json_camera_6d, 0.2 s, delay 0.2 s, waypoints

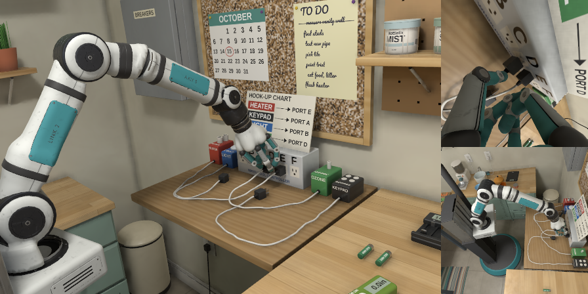R 145 55 1183, 52 75 40, 64 -3 -77, 32, tips 0 -33 147, -20 7 93, 12 16 147, -11 15 147, 13 4 122. Camera 522, -10 -94 -32
{"arm": {"position": [0.145, 0.055, 1.183], "rotation": [0.564, -0.656, 0.501, 0.643, -0.032, -0.765], "gripper": 0.032, "thumb": [0.000, -0.033, 0.147], "index": [-0.020, 0.007, 0.093], "middle": [0.012, 0.016, 0.147], "ring": [-0.011, 0.015, 0.147], "little": [0.013, 0.004, 0.122]}}

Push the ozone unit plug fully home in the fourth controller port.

{"arm": {"position": [0.145, 0.055, 1.182], "rotation": [0.572, -0.652, 0.497, 0.641, -0.023, -0.767], "gripper": 0.032, "thumb": [0.000, -0.031, 0.146], "index": [-0.020, 0.007, 0.093], "middle": [0.012, 0.017, 0.147], "ring": [-0.012, 0.017, 0.146], "little": [0.014, 0.004, 0.121]}}
